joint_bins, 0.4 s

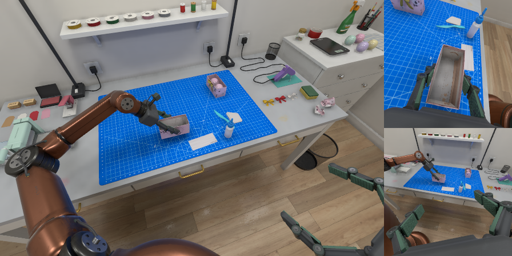R joints 64 65 14 131 -78 89 5, 443 -132 1113, 50 70 -50, 86 -43 26, 138. L joints 33 81 -12 96 -76 62 -34, 658 349 834, 45 -48 -75, -73 -69 0, 65. Torso joints 200. Camera 222 33 1488, 55 27 -79, 44 -90 0

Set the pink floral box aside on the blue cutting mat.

128 128 128 128 128 128 128 255 128 128 128 128 128 128 128 114 128
